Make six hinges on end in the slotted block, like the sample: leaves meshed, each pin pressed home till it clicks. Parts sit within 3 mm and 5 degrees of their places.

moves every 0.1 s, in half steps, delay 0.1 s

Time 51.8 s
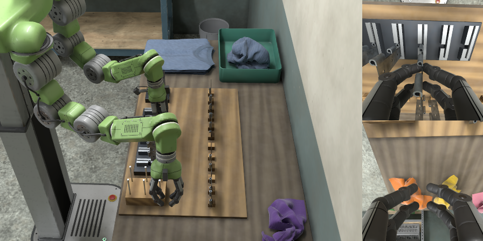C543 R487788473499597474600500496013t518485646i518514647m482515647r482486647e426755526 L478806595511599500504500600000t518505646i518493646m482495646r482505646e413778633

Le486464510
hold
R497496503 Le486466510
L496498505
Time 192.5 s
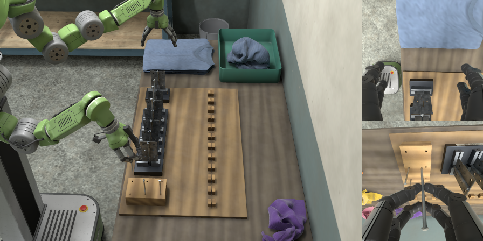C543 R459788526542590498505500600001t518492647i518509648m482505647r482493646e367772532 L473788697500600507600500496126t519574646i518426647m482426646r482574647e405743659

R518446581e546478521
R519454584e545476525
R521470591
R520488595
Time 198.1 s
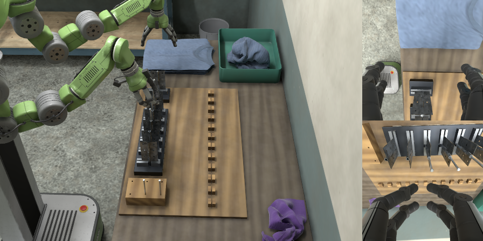C543 R472773568542591501504497600014t518485646i518515646m482515647r482485647e385760546 L473788697500600507600500496126t519574646i518426647m482426646r482574647e405743659

R494530395
R492534399497500501500
R492534401
R492532401497500501500
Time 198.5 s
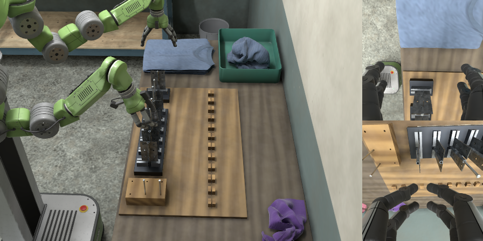C543 R471780546542591500504498600014t518485646i518515646m482515647r482485647e380765538 L473788697500600507600500496126t519574646i518426647m482426646r482574647e405743659

R492530399
R494532400498500499500
R494536400
R492546405498502499500
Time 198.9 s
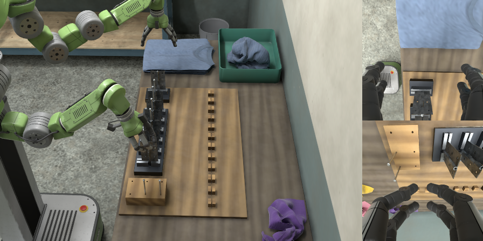C543 R470787524542591499504499600014t518485646i518515646m482515647r482485647e377770531 L473788697500600507600500496126t519574646i518426647m482426646r482574647e405743659

R493552416
R493546435498500499500
R496532455
R497516476
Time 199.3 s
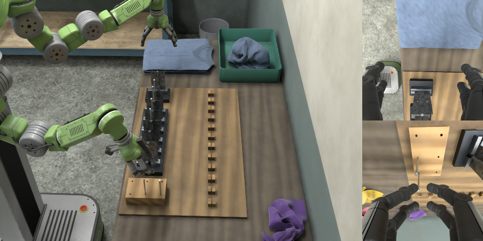C543 R469797510542591499504499600014t518485646i518515646m482515647r482485647e375774527 L473788697500600507600500496126t519574646i518426647m482426646r482574647e405743659

R498506493
hold
hold
hold
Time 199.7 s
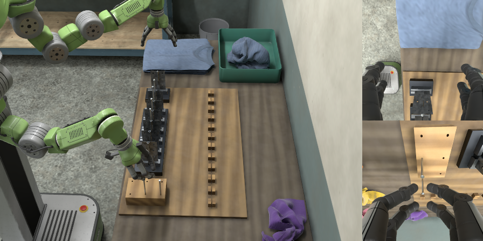C543 R469798509542591498504500600014t518485646i518515646m482515647r482485647e375775527 L473788697500600507600500496126t519574646i518426647m482426646r482574647e405743659

hold
R496526499
R496554499
R498576499
R498582499
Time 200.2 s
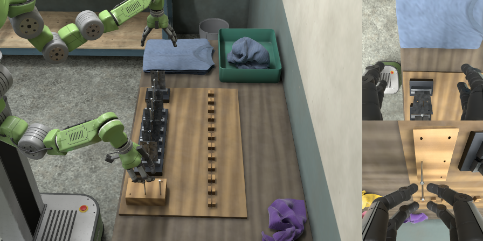C543 R469805509542591498504500600014t518485646i518515646m482515647r482485647e373779527 L473788697500600507600500496126t519574646i518426647m482426646r482574647e405743659

R496574499
R496554499
R496528499
R498508499
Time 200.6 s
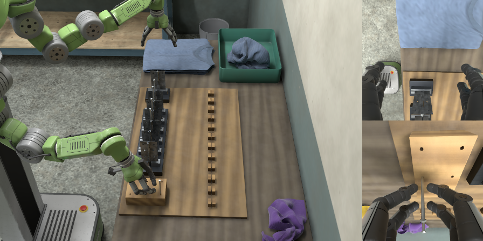C543 R469820509542591498504500600014t518485646i518515646m482515647r482485647e370783528 L473788697500600507600500496126t519574646i518426647m482426646r482574647e405743659

hold
hold
Rt500502500i500498500m500496500r500503500
Rt500504500i500496500m500494500r500505500
Rt500504500i500496500m500494500r500505500
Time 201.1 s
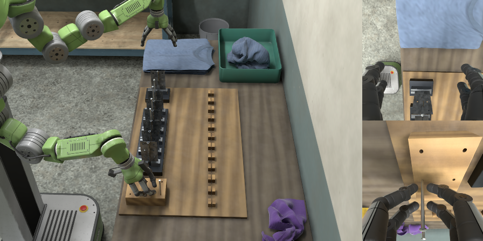C543 R469820509542591498504500600012t518486646i518514646m482513647r482487647e370783528 L473788697500600507600500496126t519574646i518426647m482426646r482574647e405743659

Rt500504500i500495500m500494499r500505499
Rt500504500i500495500m500494499r500505499
Rt500504500i500495500r500505500
Rt500501500i500499500m500499500r500501500
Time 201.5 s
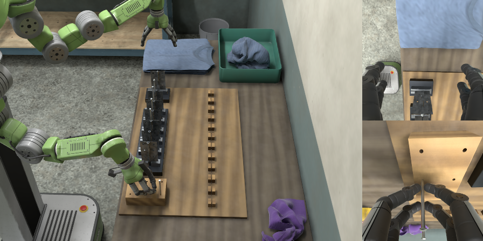C543 R469820509542591498504500600003t518491647i518510647m482506647r482492646e370783528 L473788697500600507600500496126t519574646i518426647m482426646r482574647e405743659

Rt500503498i500495497m500496498r500504498
hold
Rt500504499i500494498m500494498r500505498
R498494499t500504499
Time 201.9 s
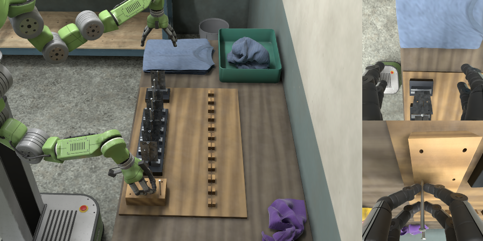C543 R469820509542591498504500600001t518491646i518509646m482506646r482493646e370783528 L473788697500600507600500496126t519574646i518426647m482426646r482574647e405743659

R498472499e511504497 Le502498501
R498446499
R498424499
R499412504
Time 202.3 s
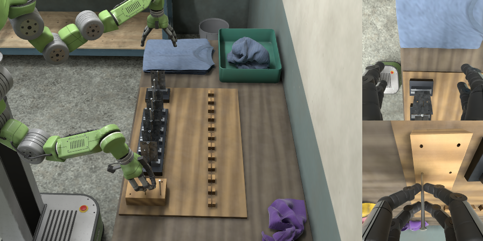C543 R469810509543590498504500600001t518492647i518509647m482505647r482493646e372782528 L473787697500600507600500496126t519574646i518426647m482426646r482574647e405742659

R498412525
R499418548
R501426568
R503434583
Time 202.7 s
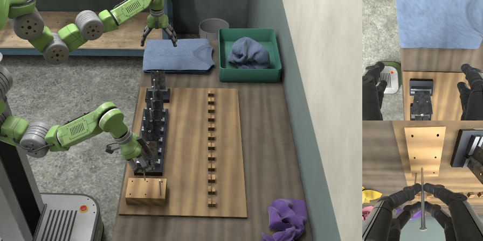C543 R469792518542591498504500600001t518492647i518509647m482505647r482493646e376774529 L473788697500600507600500496126t519574646i518426647m482426646r482574647e405742659

R503438589
R503442589
R502450591
R502464597
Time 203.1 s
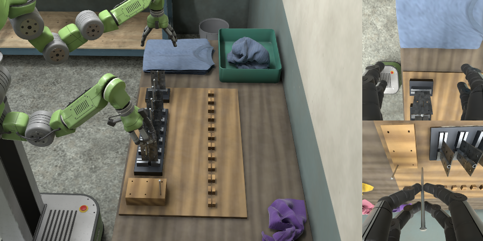C543 R470780538542591498505500600001t518492647i518509647m482505647r482493646e380766536 L473788697500600507600500496126t519574646i518426647m482426646r482574647e405742659

R501482601
R501496601
R501500582
R501500557
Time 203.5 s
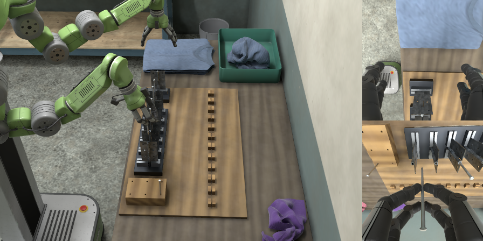C543 R471778559542591498505500600001t518492647i518509647m482505647r482493646e382763543 L473788697500600507600500496126t519574646i518426647m482426646r482574647e405742659

R499500529
hold
hold
hold
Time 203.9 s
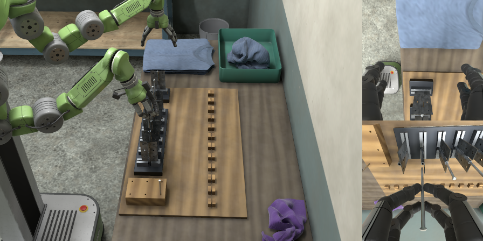C543 R471778563542591498504500600001t518492647i518509647m482505647r482493646e383763545 L473788697500600507600500496126t519574646i518426647m482426646r482574647e405742659

R494508500
R491518501
R496518501
R501510498
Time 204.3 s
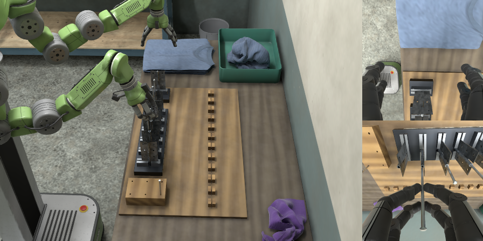C543 R471781564542591498504500600001t518492647i518509647m482505647r482493646e382764545 L473788697500600507600500496126t519574646i518426647m482426646r482574647e405742659

R503508497
R503510497
R501508498
R498506499
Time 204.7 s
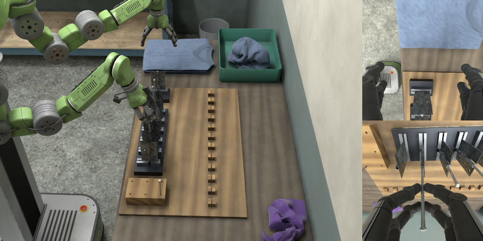C543 R472783564542591498504500600001t518492647i518509647m482505647r482493646e382766545 L473788697500600507600500496126t519574646i518426647m482426646r482574647e405742659

hold
hold
hold
R497514497
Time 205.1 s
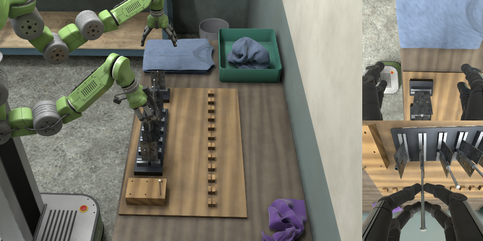C543 R472784564542591498504500600001t518492647i518509647m482505647r482493646e381766545 L473788697500600507600500496126t519574646i518426647m482426646r482574647e405742659

R497530497
R497538497
R499536497
R499534497
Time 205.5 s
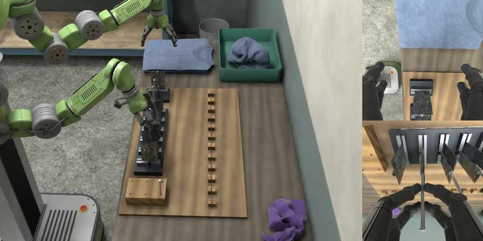C543 R472791564542591498504500600001t518492647i518509647m482505647r482493646e380770544 L473788697500600507600500496126t519574646i518426647m482426646r482574647e405742659

R496528499
R496518499
hold
hold
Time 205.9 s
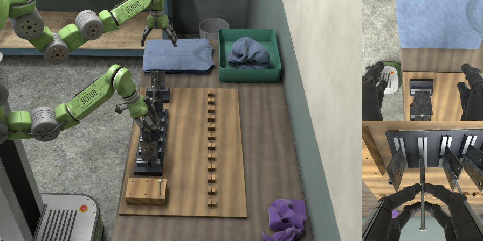C543 R472796564542591498504500600001t518492647i518509647m482505647r482493646e378772544 L473788697500600507600500496126t519574646i518426647m482426646r482574647e405742659

hold
Rt500502499i500497499m500497499r500503499
Rt500501500i500499500m500499500r500501500
Rt500499500i500501500m500501500r500499500
Rt500498500i500502500m500502500r500498500
Rt500497500i500502500m500502500r500497500
Rt500497500i500503500m500503500r500497500
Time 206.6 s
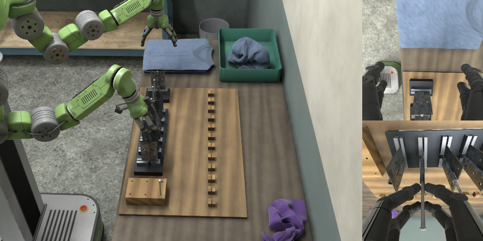C543 R472795564542591498504500600006t518489647i518511647m482507647r482491647e378772544 L473788697500600507600500496126t519574646i518426647m482426646r482574647e405742659

Rt500496500i500504500m500508500r500495500
hold
Rr500497500
Rr500498500
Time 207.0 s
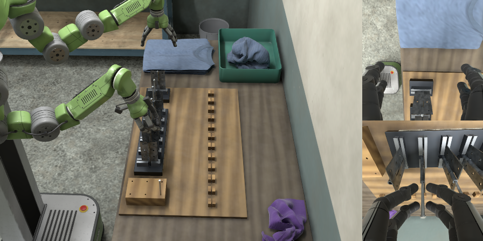C543 R472795564542591498504500600013t518486647i518514647m482514647r482486647e378772544 L473788697500600507600500496126t519574646i518426647m482426646r482574647e405742659

R497484497
R497460497
R499436497
R498422499
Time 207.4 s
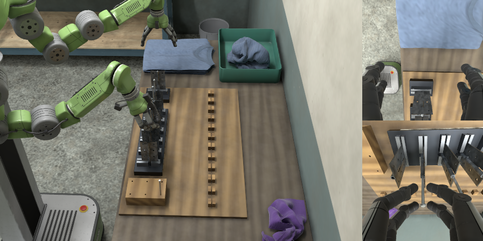C543 R472788564542591498504500600013t518485647i518515647m482515647r482485647e380768544 L473788697500600507600500496126t519574646i518426647m482426646r482574647e405742659

R499414496
R500416487e532458506 Le502498501
R503442463e525474493
R511490432
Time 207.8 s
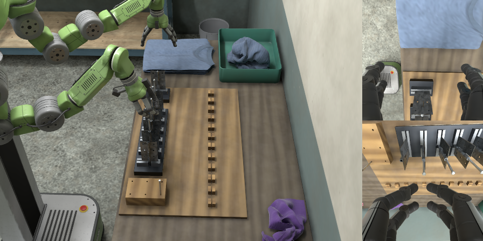C543 R472772561542591498504500600013t518485647i518515647m482515647r482485647e385760544 L473788697500600507600500496126t519574646i518426647m482426646r482574647e405742659

R516526411
R516538402
R515538402
R514538404
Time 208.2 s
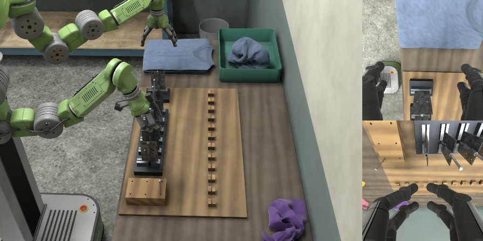C543 R476779541542591499504499600013t518485647i518515647m482515647r482485647e385764537 L473788697500600507600500496126t519574646i518426647m482426646r482574647e405742659

R515540406
R517540407
R515546408
R513552412
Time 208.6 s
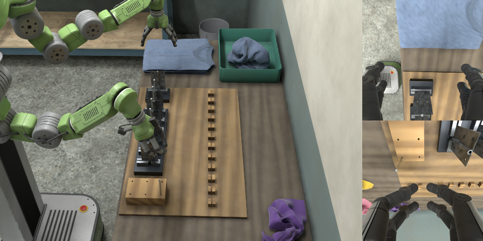C543 R480788521542591499504499600013t518485647i518515647m482515647r482485647e386769529 L473788697500600507600500496126t519574646i518426647m482426646r482574647e405742659

R511550426
R508542448
R504526468
R500510487
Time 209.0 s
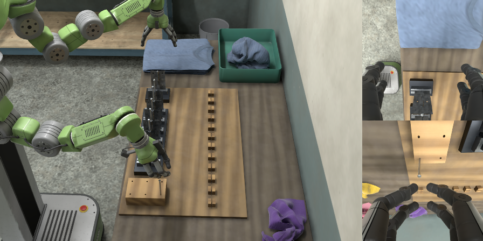C543 R483797509542591499504500600013t518485647i518515647m482515647r482485647e387772525 L473788697500600507600500496126t519574646i518426647m482426646r482574647e405742659

hold
hold
hold
hold
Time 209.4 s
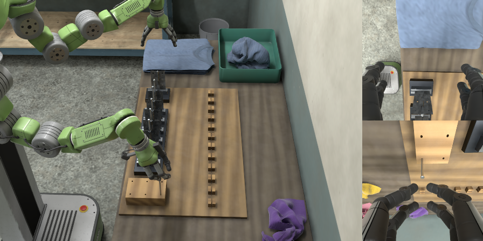C543 R482798508542591498504500600013t518485647i518515647m482515647r482485647e387772525 L473788697500600507600500496126t519574646i518426647m482426646r482574647e405742659

R498526499
R498554499
R496576499
R498582499
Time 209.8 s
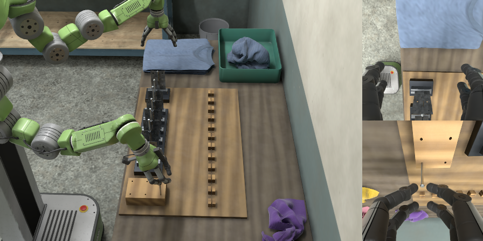C543 R483808509542591498504500600013t518485647i518515647m482515647r482485647e385776525 L473788697500600507600500496126t519574646i518426647m482426646r482574647e405742659

R496574499
R496554499
R497528497
R498508499
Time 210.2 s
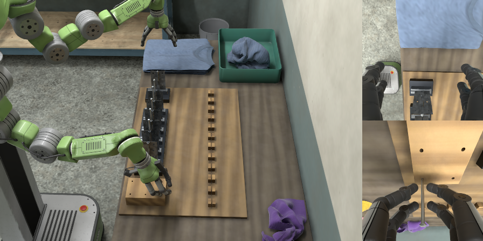C543 R482820508542591498504500600013t518485647i518515647m482515647r482485647e382781526 L473788697500600507600500496126t519574646i518426647m482426646r482574647e405742659

R498498499
hold
Rt500504500i500496500m500496500r500503500
Rt500506500i500494500m500494500r500505500
Rt500506500i500494500m500494500r500505500
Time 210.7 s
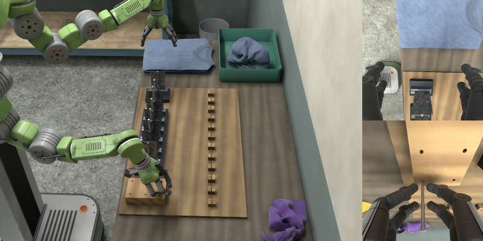C543 R482820508542591498504500600010t518487647i518513647m482514647r482486647e382781526 L473788697500600507600500496126t519574646i518426647m482426646r482574647e405742659

Rt500506500i500493500m500494500r500505500
Rt500505500i500494500m500494500r500505500
Rt500501500i500498499r500506500
R498496499t500504498i500493497m500496498r500503499
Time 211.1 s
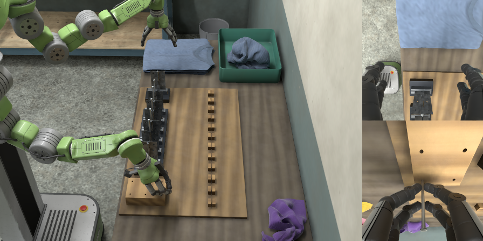C543 R482820508542591498504500600001t518492648i518509649m482507647r482492647e382781526 L473788697500600507600500496126t519574646i518426647m482426646r482574647e405742659

R498474499t500506497i500491496m500495497r500504497
R498446499
R498424499
R497414503e522474497 Le502498501
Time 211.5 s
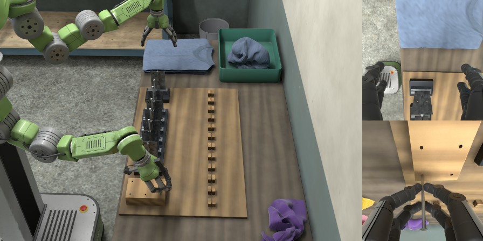C543 R482812508542591498504500600001t518492647i518509648m482505646r482493646e384777526 L473788697500600507600500496126t519574646i518426647m482426646r482574647e405742659

R491414522
R484420543
R479428567
R474438580
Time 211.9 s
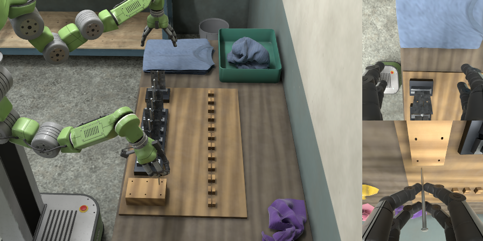C543 R480795515543590498504500600001t518492647i518509648m482505646r482493646e385772528 L473788697500600507600500496126t519574646i518426647m482426646r482574647e405742659

R473442586
R472444588
R471450590
R472460588
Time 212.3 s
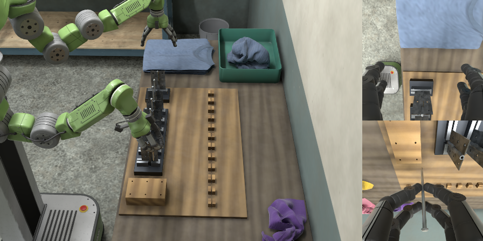C543 R475782533543590498505500600001t518492647i518509648m482505646r482493646e383767535 L473788697500600507600500496126t519574646i518426647m482426646r482574647e405742659

R476478574
R480496555
R489502528
hold
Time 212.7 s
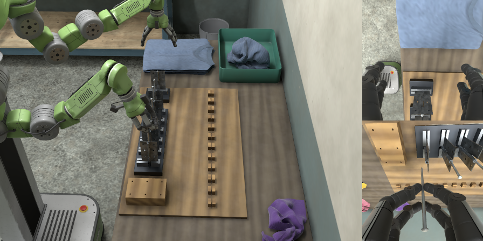C543 R471778548543590498504500600001t518492647i518509648m482505646r482493646e381765539 L473788697500600507600500496126t519574646i518426647m482426646r482574647e405742659

hold
hold
R492508499502500501500
R489516501504500499500
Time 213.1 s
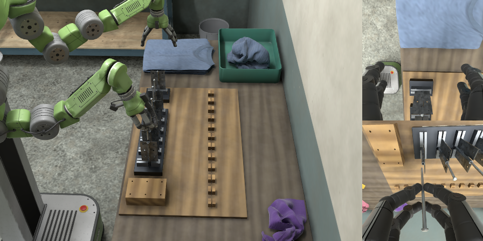C543 R471779548542591498504500600001t518492647i518509648m482505646r482493646e381766539 L473788697500600507600500496126t519574646i518426647m482426646r482574647e405742659

R494516500504500499500
R501510498
R503510497
R503510497
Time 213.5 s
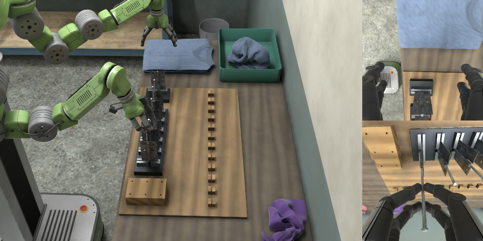C543 R470782549542591500504498600001t518492647i518509648m482505646r482493646e380767539 L473788697500600507600500496126t519574646i518426647m482426646r482574647e405742659

R501508498
R498506499
R496504499
hold
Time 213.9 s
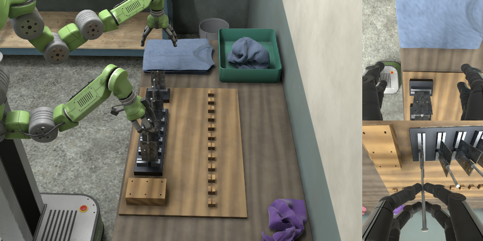C543 R471784549542591500504498600001t518492647i518509648m482505646r482493646e379768539 L473788697500600507600500496126t519574646i518426647m482426646r482574647e405742659

hold
hold
R499514497
R496530499
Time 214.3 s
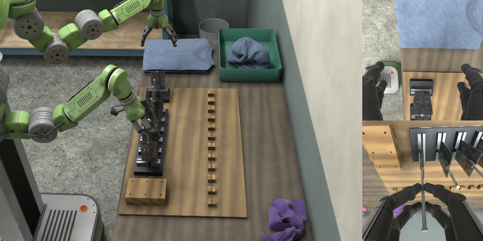C543 R471785549542591500504498600001t518492647i518509648m482505646r482493646e379769539 L473788697500600507600500496126t519574646i518426647m482426646r482574647e405742659

R497536497
R498536499
R497534497
R496530499
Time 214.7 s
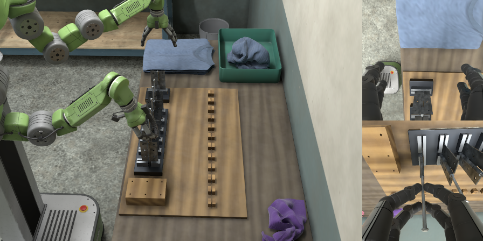C543 R471793549542591500504498600001t518492647i518509648m482505646r482493646e377773538 L473788697500600507600500496126t519574646i518426647m482426646r482574647e405742659

R497518497
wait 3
R498498499t500502499i500496498m500498499r500502499
Rt500501500i500499500m500499500r500501500
Rt500499500i500501500m500501500r500499500
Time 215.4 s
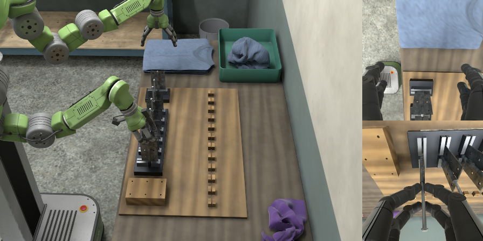C543 R471796549542591500504498600002t518492648i518509648m482506646r482492646e376774538 L473788697500600507600500496126t519574646i518426647m482426646r482574647e405742659

Rt500498500i500502500m500502500r500498500
Rt500498500i500502500m500503500r500497500
Rt500497500i500503500m500503500r500497500
Rt500494499i500506499m500507500r500493500
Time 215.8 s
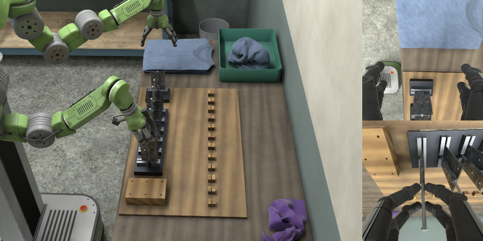C543 R471796549542591500504498600007t518489648i518512648m482508647r482489646e376774538 L473788697500600507600500496126t519574646i518426647m482426646r482574647e405742659

Rt500495499i500504499r500495500
Rt500497499i500502499m500505500r500497500
hold
R499486497 L497500482
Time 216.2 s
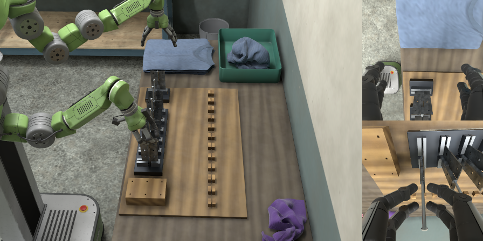C543 R471796549542591500504498600015t518484647i518515647m482514646r482485646e376774538 L473788697500600507600500496126t519574646i518426647m482426646r482574647e405742659

R499462497t500501500 L496504455
R497440497e522476503 L496506427
R497424497e528466505 L495508404
R497416495 L495512391e484532451
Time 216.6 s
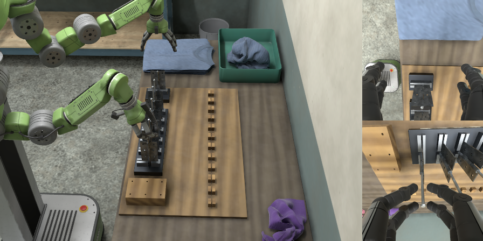C543 R471784549542591500504498600014t518485646i518515647m482515647r482485646e380769539 L473789683501600507600500496126t519574646i518426647m482426646r482574647e402745651

R496414492 L495514389e490538453
R491438474e519468493 L495514391e489526455
R488474439e505496478 L495512391
R484506413e493518470 L495516391e495508475
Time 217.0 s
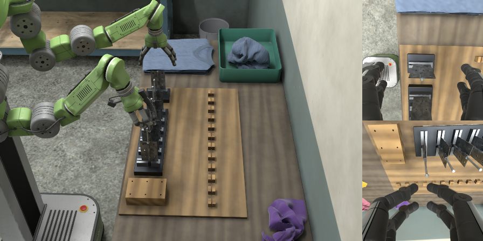C543 R470772542542591500504498600014t518485646i518515647m482515647r482485646e383763537 L472793659501600507600500496126t519574646i518426647m482426646r482574647e398751641

R480518403498500499500 L495516389
R480524403 L495522391
R480528403 L494530395
R480526405497502501500 L493532412
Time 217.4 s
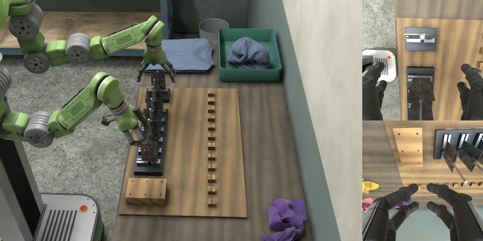C543 R466777521543590500504498600014t518485646i518515647m482515647r482485646e379767530 L471798636500600508600500496126t519574646i518426647m482426646r482574647e396755632

R481526408 L494528433
R481526408 L496520459
R481526408498500499500 L499508485
R484522419
